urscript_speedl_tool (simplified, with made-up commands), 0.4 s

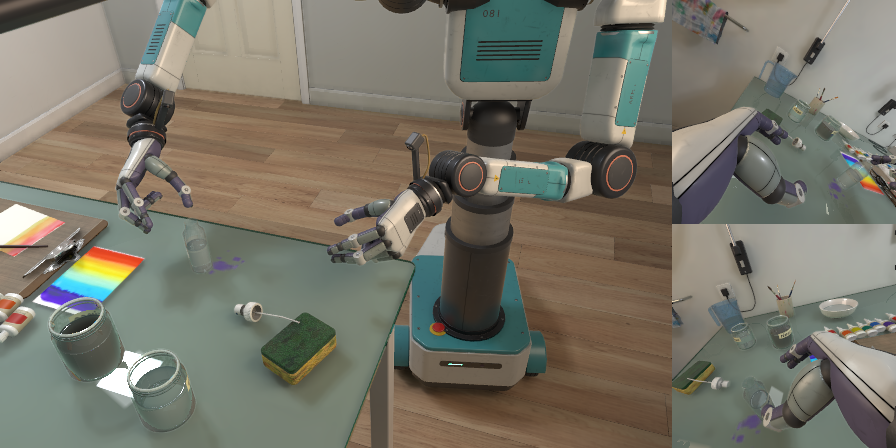R -313 534 764, 58 64 -50, -65 0 -76, 66, tips 15 7 122, 23 88 123, 6 88 123, -8 31 78, -18 32 70. L -23 553 701, -93 35 10, 10 -1 99, 66, tips 15 -7 122, 23 -88 123, 6 -88 123, -9 -31 78, -18 -32 71. Camera 637, -3 60 80, 100 5 0

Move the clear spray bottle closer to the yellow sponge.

right: speedl(in_tool([-0.027, -0.002, 0.036, 0.12, 0.00, -0.10]), a=5)
right: rq_move(75)
right: set_thumb([0.000, 0.000, 0.000])
right: set_index([0.000, 0.000, 0.000])
right: set_middle([0.000, 0.000, 0.000])
right: set_ring([0.000, 0.000, 0.000])
right: set_little([0.000, 0.000, 0.000])
left: speedl(in_tool([-0.021, 0.000, 0.033, 0.00, 0.00, 0.03]), a=5)
left: rq_move(76)
left: set_thumb([0.000, 0.000, 0.000])
left: set_index([0.000, 0.000, 0.000])
left: set_middle([0.000, 0.000, 0.000])
left: set_ring([0.000, 0.000, 0.000])
left: set_little([0.000, 0.000, 0.000])
